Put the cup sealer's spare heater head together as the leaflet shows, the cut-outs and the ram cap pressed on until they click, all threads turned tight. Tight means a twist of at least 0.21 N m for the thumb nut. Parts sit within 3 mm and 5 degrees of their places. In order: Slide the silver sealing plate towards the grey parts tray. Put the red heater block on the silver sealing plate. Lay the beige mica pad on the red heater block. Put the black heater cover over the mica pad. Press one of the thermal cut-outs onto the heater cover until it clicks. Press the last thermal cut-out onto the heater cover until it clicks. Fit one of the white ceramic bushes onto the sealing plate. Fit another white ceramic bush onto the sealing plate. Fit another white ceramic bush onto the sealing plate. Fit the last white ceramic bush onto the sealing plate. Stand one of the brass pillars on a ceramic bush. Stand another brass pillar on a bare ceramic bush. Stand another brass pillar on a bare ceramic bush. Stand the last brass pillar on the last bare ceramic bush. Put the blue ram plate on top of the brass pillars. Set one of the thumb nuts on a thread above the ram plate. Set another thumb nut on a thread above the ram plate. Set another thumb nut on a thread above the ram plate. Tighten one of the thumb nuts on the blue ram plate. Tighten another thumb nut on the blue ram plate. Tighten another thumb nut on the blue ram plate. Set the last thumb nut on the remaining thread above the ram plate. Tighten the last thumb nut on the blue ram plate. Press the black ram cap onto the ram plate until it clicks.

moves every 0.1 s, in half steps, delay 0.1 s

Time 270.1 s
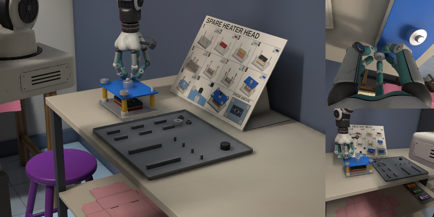C520 R473633692500600500401500485035t500475647i524492647m515521647r485520647l476492646e442505619

R500496498500392500500
R500498498502398500500
R500498498502436500500
R500496496500476500500
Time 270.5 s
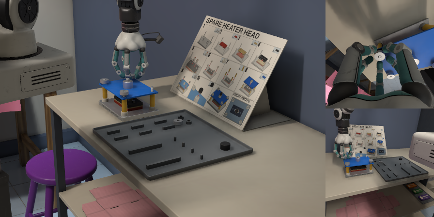C520 R473633691500600500438500421035t500475647i524492647m515521647r485520647l476492646e442504619

hold
hold
R500498498500502500500t500502500i498501500m499498500r501499500l501500500
R500498498500508500500t500505500i495502500m497496500r503496500l504501500
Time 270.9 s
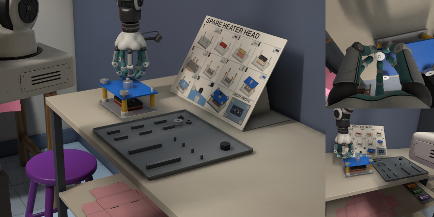C520 R473633691500600500442500419035t500475647i524492647m515521647r485520647l476492646e442504619

R500498498500526500500l507502500
R500498498502546500500t500505500i495502500m496496500r503496500l509503501
R500498496502574500500t500505500m496496500r503496500l504502500
R498498496500596500500t500503500i499501499m497496500r503496500l502501500
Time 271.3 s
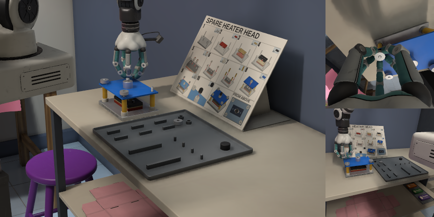C520 R473633692500600500423500436025t500480647i520493648m512517647r488517647l481494647e442504619

R498500496500606500500t500504498i493503496m496495497r503495497l506501496
R498500496500608500500t500508495i488506493m493491493r506491493l513503493
R500498496500608500500t500511493i483507491m490488490r509488491l517505490
R500498496500608500500m491489492
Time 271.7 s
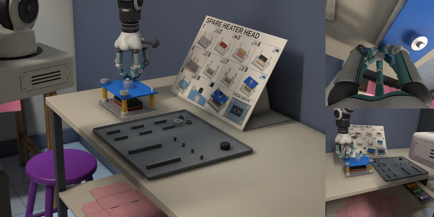C520 R473633692500600500400500509022t500481647i518493647m511515646r488515646l482494647e442504619

R498496496500610500500l516504491
R498496496500610502500i486506492l516503491
R498496496500608502500t500510495
R498496496500608500500
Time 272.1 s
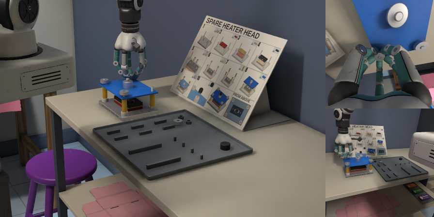C520 R473633692500600500437500578021t500482646i518493646m510515646r488515646l482495646e442504619

R498496496500608500500
R498496496500608500500
R498496496500608500500
R498496496500608500500
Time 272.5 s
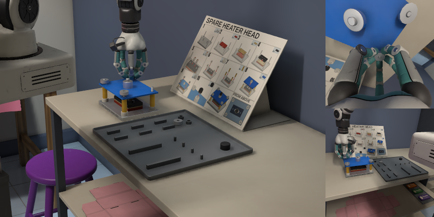C520 R473633691500600500512500599021t500482646i518493646m510515646r488515646l482495646e442504619

R498496496502608500500
R498496498502610500500m492487492r510489492l517502491
R498496498500610502500
R498496498500608502500
